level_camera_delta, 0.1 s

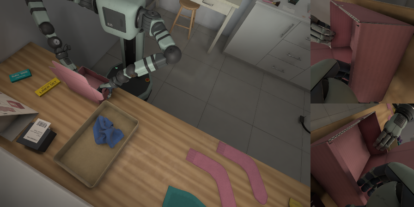R -428 849 595, -19 94 -28, 84 1 -53, 35, tips 13 17 105, 18 65 105, 4 65 105, -10 65 102. L -217 876 475, -19 83 -53, 93 -3 -37, 37, tips 12 -17 104, 17 -67 105, 3 -65 105, -10 -65 103. Base. Camera 1664, 10 89 45, 99 -11 0

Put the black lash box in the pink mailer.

R502473513510507487509t500493500i500503501m500504500r500505500 L503478508513497498507t500505500i500498500m500498501r500496500 B500500500
